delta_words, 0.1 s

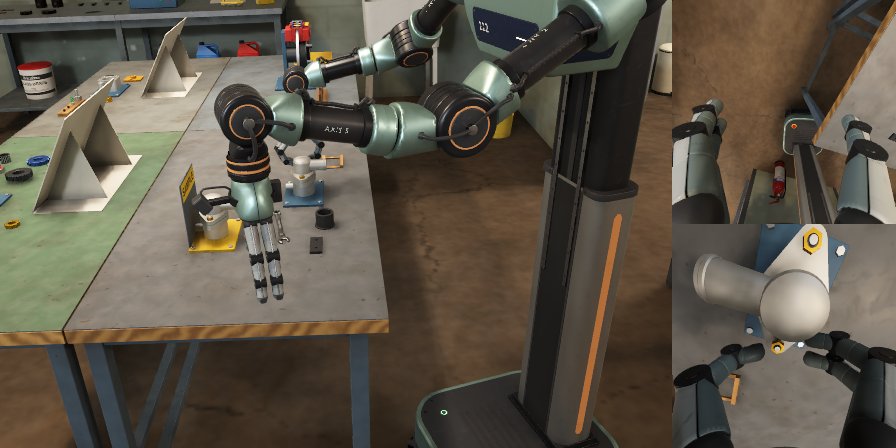R -124 665 1660, 0 100 0, -94 0 -35, 38, tips 0 -28 130, 12 28 130, -12 27 130. L -133 487 810, 0 100 0, -30 0 96, 126, tips 0 75 145, 12 -74 147, -12 -74 147. Base. Camera 745, -2 46 89, 100 4 0

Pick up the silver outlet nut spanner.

R up 27 near 2 close 9t500504500i500496500m500496500 L right 0 tipaway 0 B500500500
